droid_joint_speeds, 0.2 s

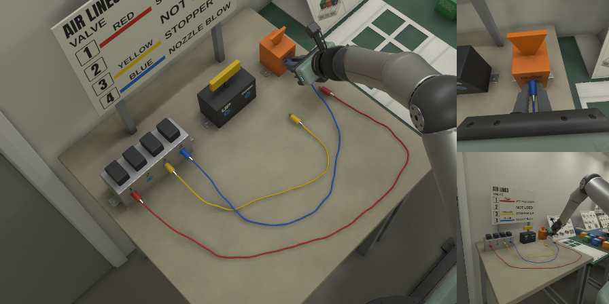R joints 115 52 -1 86 -87 -18 69, -229 -690 894, -2 -72 -70, -100 3 0, 13. Torso joints 533. Base. Camera 403 -187 2026, -27 -35 -89, -70 71 -7

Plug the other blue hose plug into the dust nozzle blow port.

[0.00, 0.00, 0.00, 0.00, -0.01, 0.00, 0.01, 0.74, 0.000, 0.000, 0.000, 0.00]
